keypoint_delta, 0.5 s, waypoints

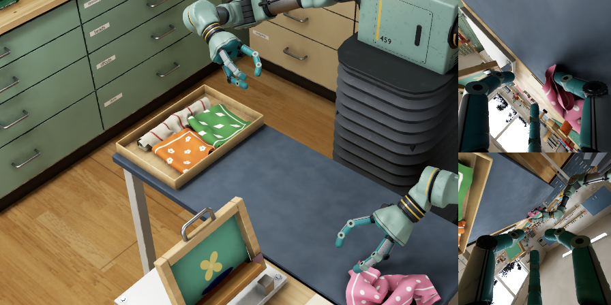R -7 1144 1590, 53 35 -77, 38 -91 -15, 39, tips 0 -27 147, 24 14 147, -24 14 147. L 220 1270 1062, -74 60 -32, 56 80 20, 73, tips 0 44 147, 39 -23 147, -38 -22 147. Base. Camera 1324, -3 66 75, 100 5 0

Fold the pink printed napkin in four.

R500499500502498499499506500t500500500i501500500m500500500 L498505500493484498517527507t500488500i486507500m510505500 B500500500
